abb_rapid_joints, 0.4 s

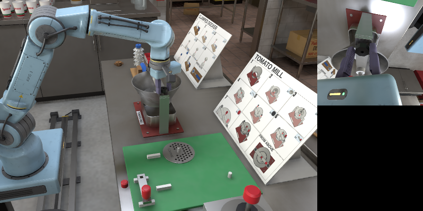R joints 19 24 19 82 -34 89 -137, 576 -53 194, 0 0 -100, -93 -37 0, 33. Torso joints 444. Base. Camera 381 -883 660, 19 83 -53, 98 -22 0
MoveAbsJ [18.6,24.0,18.8,82.0,-34.2,89.5,-137.2], vmax, fine, tool0;
g_MoveTo 33.3;
Set_torso [443.7];
Set_base [0.0,0.0,0.0];

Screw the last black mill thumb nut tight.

MoveAbsJ [20.8,25.0,22.2,80.9,-36.1,90.2,-155.0], vmax, fine, tool0;
g_MoveTo 18.3;
